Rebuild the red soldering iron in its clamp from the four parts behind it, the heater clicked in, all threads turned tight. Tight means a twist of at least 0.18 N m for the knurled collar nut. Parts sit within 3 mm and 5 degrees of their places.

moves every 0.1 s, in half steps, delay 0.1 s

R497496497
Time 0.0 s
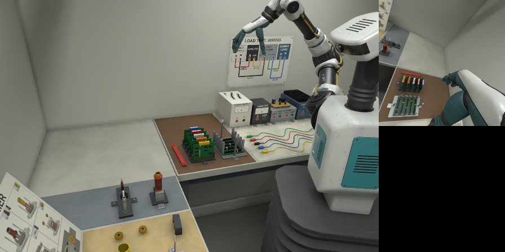C526 R563555541500600500401500514096t515488623i521606624m504606625r487607622l472604602e646561536

R497490497e495502504
R499478496e499488503
R501460497e503468501
R501446496e509446495
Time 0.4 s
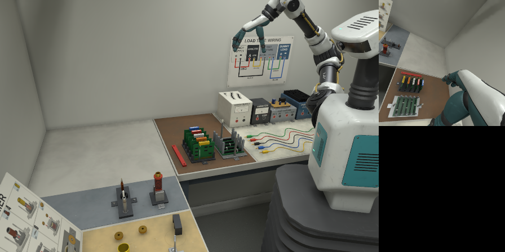C526 R564553541500600500401500514096t515488623i521606624m504606625r487607622l472604602e646559536

R499436496e516424484
R495442497e508438491
R495448497e501452502
R493452498e497460505
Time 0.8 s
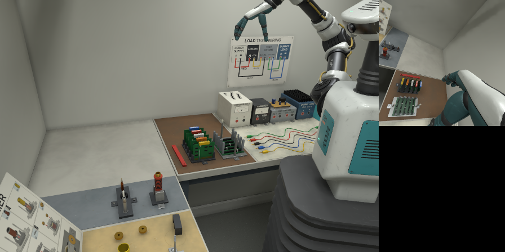C526 R564540541500600500401500514096t515488623i521606624m504606625r487607622l472604602e650541532

R494456500e496466508
R493460498e493472511
R495468497e483494525
R495480497e481510525
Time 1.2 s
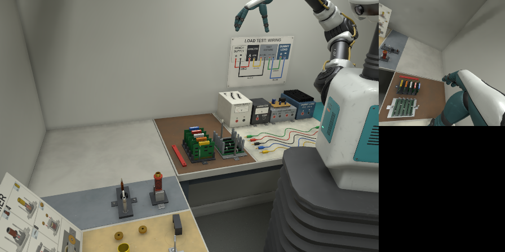C526 R564532541500600500401500514096t515488623i521606624m504606625r487607622l472604602e650534532

hold
hold
hold
hold
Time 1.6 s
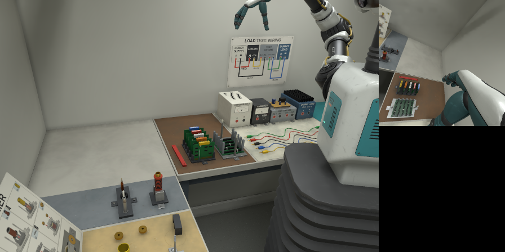C526 R563532541500600500401500514096t515488623i521606624m504606625r487607622l472604602e648535535

hold
B500501506
R497496497 B499502518
B498504533
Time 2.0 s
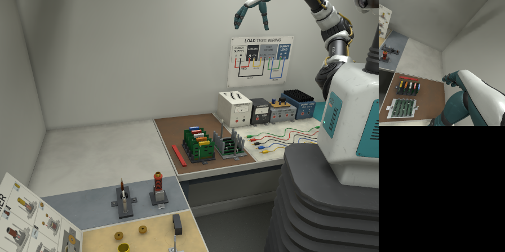C526 R561531540500600500401500512096t515488623i521606624m504606625r487607622l472604602e646535536

B498506546
B498508558
B497509566
B497510571
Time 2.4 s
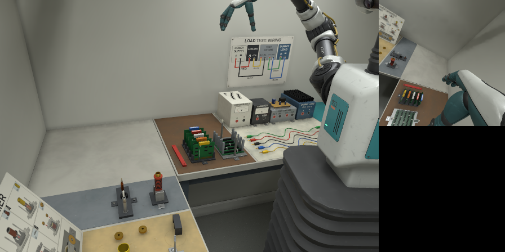C526 R545532528500600500400500498096t515488623i521606624m504606625r487607622l472604602e633534536

B497510572
B497509570
B497508565
B497508557
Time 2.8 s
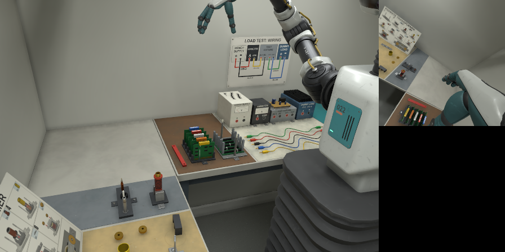C526 R524532506500600500403500477096t515488623i521606624m504606625r487607622l472604602e608535533

B498506545
B499504532
B499502518
hold
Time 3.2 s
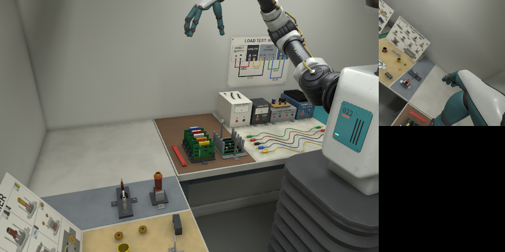C526 R514531492500600500406500465096t515488623i521606624m504606625r487607622l472604602e592535528

hold
hold
hold
hold
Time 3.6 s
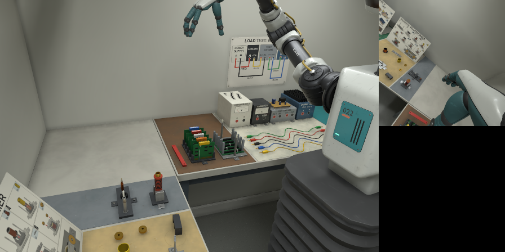C526 R514532492500600500407500464096t515488623i521606624m504606625r487607622l472604602e591535527

hold
hold
hold
hold
Ri499500500m500493500r500499500
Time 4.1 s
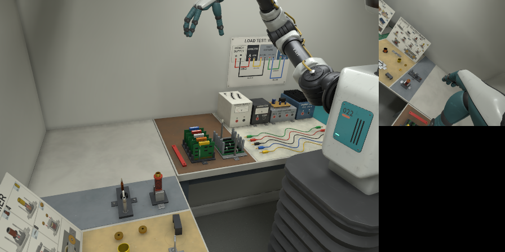C526 R514532491500600500407500464096t515488623i521606624m504606625r487607622l472604602e591535527

Ri497500500m500467494r500480501l501492504
Ri495500500m501444473r501448487l503463506
Ri495500500m502448456r502437457l507439486
Rm501471460r502457447l506445457
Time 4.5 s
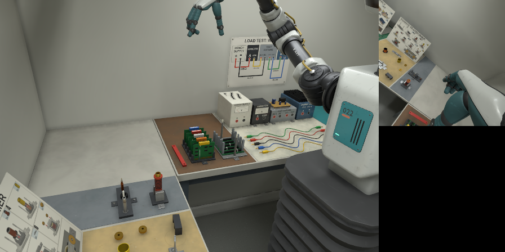C526 R514531491500600500407500464075t515488623i517605624m505552601r488556608l474567608e591535527

Rm501491478r502484459l505472452
Rm501498493r501498486l501496471
Rm501499494r500500498l500501491
Rm500500495r500500498l500501498
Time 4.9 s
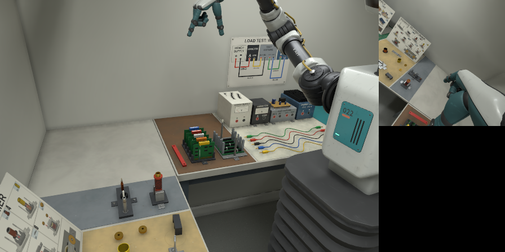C526 R514531491500600500407500464071t515488623i515605624m506543579r490540569l479539561e591535527

Rr500501497l500500498
Rr500500498l500500499
Rr500500498
Rr500500499
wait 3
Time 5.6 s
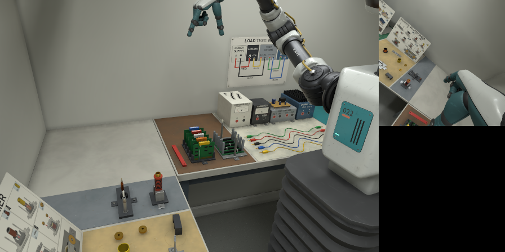C526 R514531491500600500407500464071t515488623i515605624m506544574r490540566l479539560e591535527

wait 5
R494500494
R482508491
R468520487502498499500
R452534482501496497500
R439550476501496497500
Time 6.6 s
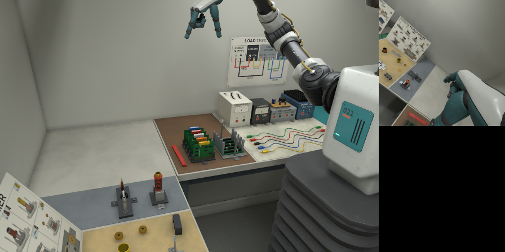C526 R510535490500600500407500463071t515488623i515605624m506544574r490540566l479539560e586537527

R431562470501496497500
R425576464500494500500
R423586458500494500500e423578490
R425594451497494499500e436570485
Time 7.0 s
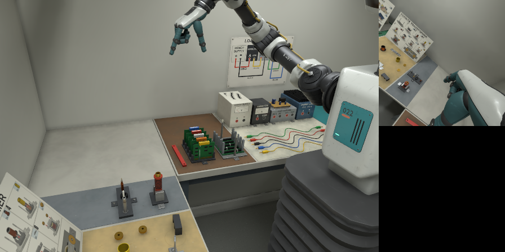C526 R497548486502600500408502461071t515488623i515605624m506544574r490540566l479539560e574547527

R435600450499496498500e448576482
R444602445498496501500e446590478
R453602446496496501500e458586474
R462598449494496500500e468582475
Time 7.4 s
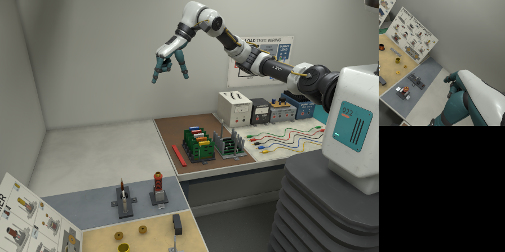C526 R482573474503600498410502457071t515488623i515605624m506544574r490540566l479539560e560568522

R472588452e480578477
R481576460496500501500e486564475
R487562466496500499500
R493548473496500499500
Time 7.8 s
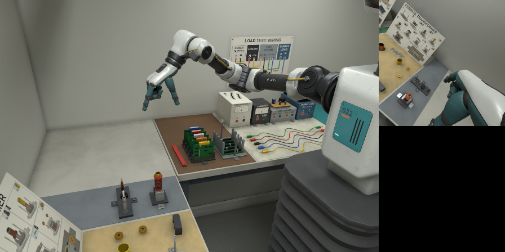C526 R477591465504600494410501456071t515488623i515605624m506544574r490540566l479539560e556583516

R498528480
R501510489
R501500496
hold
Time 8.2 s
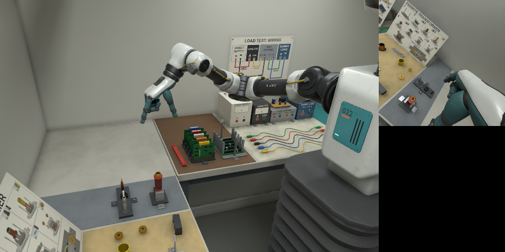C526 R476597462504600493410500456071t515488623i515605624m506544574r490540566l479539560e555587515

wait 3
R501492496
hold
hold
R501496496
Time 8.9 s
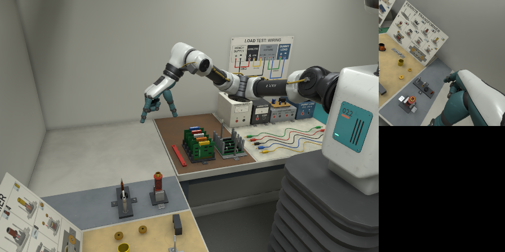C526 R476597462504600493410500456071t515488623i515605624m506544574r490540566l479539560e555588514

hold
hold
R501498497
hold
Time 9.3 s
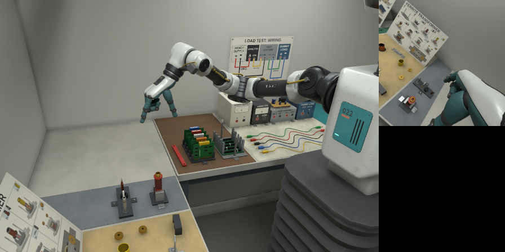C526 R476597462504600493410500456071t515488623i515605624m506544574r490540566l479539560e555588514

hold
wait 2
R485496486t500510502i500484502
R467494475t500512502i500483502
R449498460t500512501i500485501
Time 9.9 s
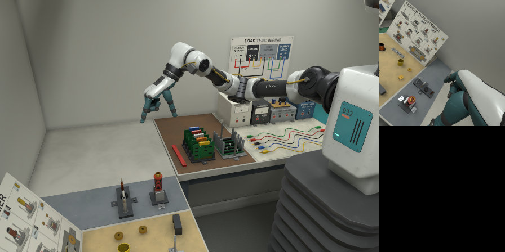C526 R475597462503600493410500456068t515489624i515602625m506544574r490540566l479539560e553592511

R439504451t500510500i500489500
R434510446t500509500i500489500
R428522442t500510500i500489500
R428540442t500510500i500489500
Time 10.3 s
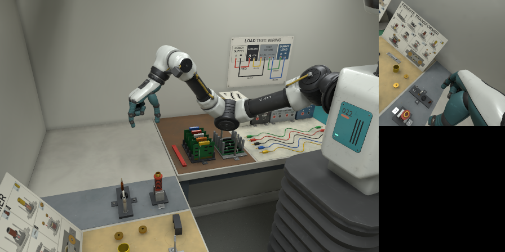C526 R463598452504600492410500456043t515504625i515583626m506544574r490540566l479539560e537605482

R436560447501500502500t500509500i500488500
R448578458t500509500i500488500
R463592470t500509500i500494500
R477602480t500510500i500495500
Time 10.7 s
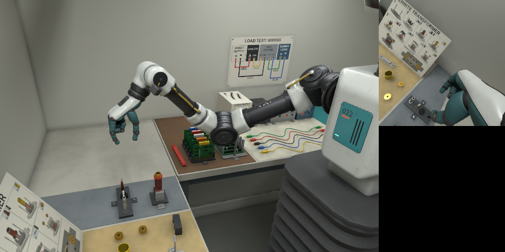C526 R449610442504600492411501455025t515516625i515569626m506543574r490540566l479539560e532608463

R488606489t500511500
R496606495t500507498i501490497m500500499r500500499l500500499
R501608497t500501499i500499499m500500501r500500499l501500500
R504600499t500502500m500500501r500501500
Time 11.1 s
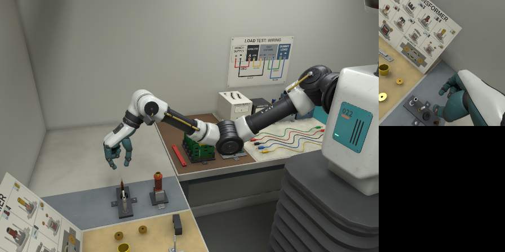C526 R445633439504600493411500455010t515527625i516563625m506543574r490540566l479539560e537615459

R504578499i499504501m500500501r500500501
R504552499
R502522499
hold
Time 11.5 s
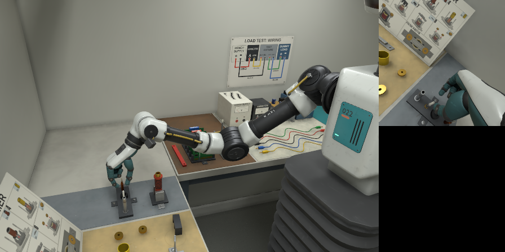C526 R445651439504600493411500455009t515529625i515563625m506544575r490540567l479539560e542620459

hold
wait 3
R504496501
hold
R504496499
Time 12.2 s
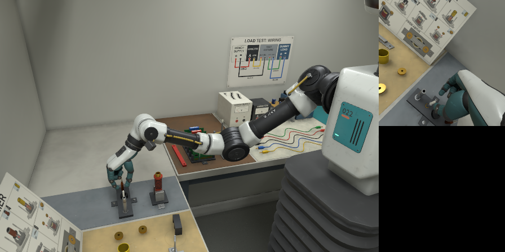C526 R445651439504600493410500455009t515529625i515563625m506544575r490540567l479539560e542620459

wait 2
R504500499
R504504499
R506510498
R506516498
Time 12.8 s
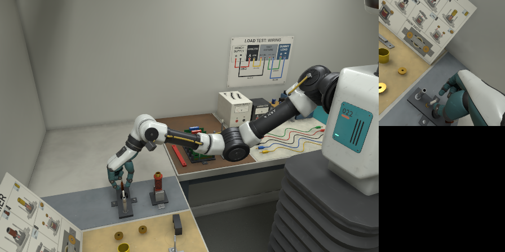C526 R445652439504600493410500455009t515529625i515563625m506544575r490540567l479539560e542621459

R504532499
R502544499
R502542499
R502530499t499506500i500496501
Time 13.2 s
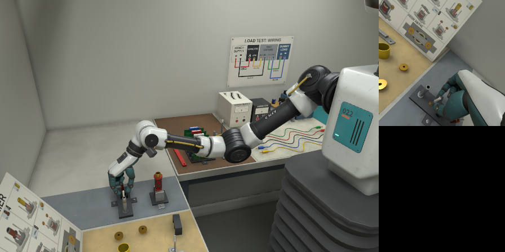C526 R445659439504600493410500455009t515529625i515563625m506544575r490540567l479539560e543622459

R504516499
R504508499t500506500i501495500
Rt500506500i501493500
Rt500505500i501493500
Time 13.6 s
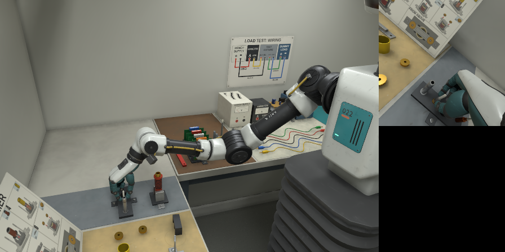C526 R445664439504600493410500455001t515535625i516560626m506543575r490540567l479539560e544623458

Rt500502499i500497499
R504498499t501506498i501494497m500500498r500500498l500500499
R504496499t501507497m500500497r500500497l500500497
R504478499m500500497
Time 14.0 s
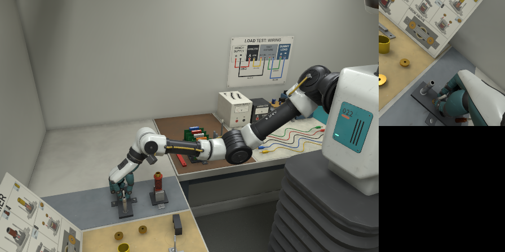C526 R445664439504600493410500455000t515536625i516556627m506544574r490540566l479539559e544623458

R504454499m500500497r500500497
R504430499t501505498i501494498m500500497r500500497l500500498
R509414501
R521404506m500500497r500501497l500501498
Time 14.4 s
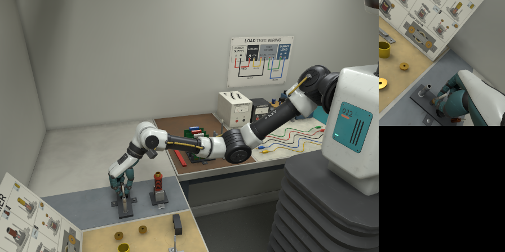C526 R446654439503600493410500455000t515537624i516557626m506544570r490540562l479539556e543621460

R538400513
R559412520
R578428527m500500498r499501499l500501499
R592452531
